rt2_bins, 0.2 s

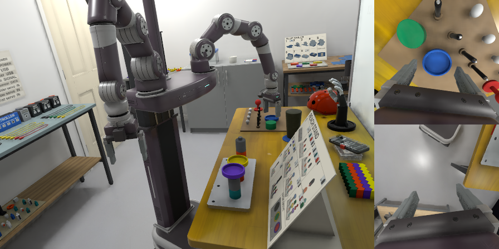R 174 -444 982, 0 -1 -100, 78 62 0, 94. L 281 510 806, 1 0 -100, -87 50 0, 94. Base. Camera 814 -874 1364, -61 70 -37, 78 61 -13

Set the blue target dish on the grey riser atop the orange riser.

0 128 128 128 128 128 128 0 127 128 117 128 128 128 0 128 128 128
